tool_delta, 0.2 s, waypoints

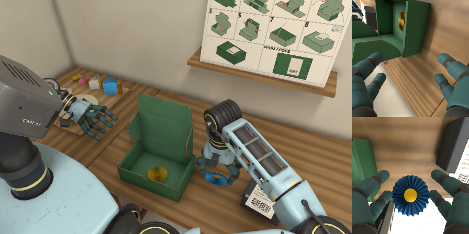R 108 614 460, 5 100 6, 89 -2 -45, 60, tips 18 -38 131, 19 38 131, -19 38 131, -19 -38 131. L -263 616 655, 76 62 -21, -60 79 15, 80, tips 19 48 131, 19 -48 131, -19 -48 132, -19 48 131. Base. Camera 1509, -2 66 75, 100 3 0

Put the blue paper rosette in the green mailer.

R452445496502492496501t500500500i500500500m500498500r500502501 L500500500t500500500i500500500m500500500r500500500 B500500500
